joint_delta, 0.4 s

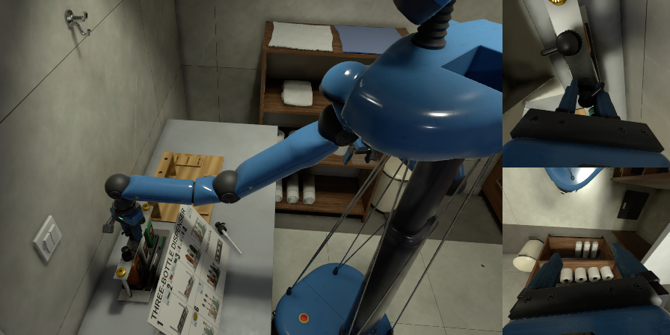R joints 5 -39 143 0 -90 22, 250 -230 959, 24 -2 -97, 45 89 9, 94. L joints 52 46 51 0 -97 -121, 455 691 992, 0 0 -100, 94 35 0, 31. Torso joints 775. Base. Camera -352 888 1979, 56 -49 -67, -64 -77 2

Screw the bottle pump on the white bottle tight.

R499500500500500501500 L500499501500500979469 B500500500
